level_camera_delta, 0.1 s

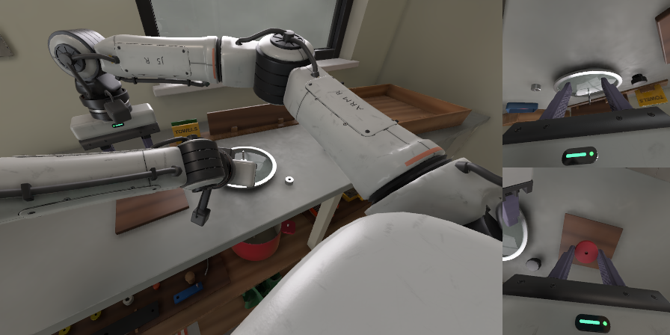R -253 306 330, 0 100 0, -83 0 -55, 53. L -37 341 387, 14 69 71, -98 0 19, 70. Camera 378, 0 63 78, 100 0 0

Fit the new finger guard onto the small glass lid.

R536478522500500500494 L500511499497500500500
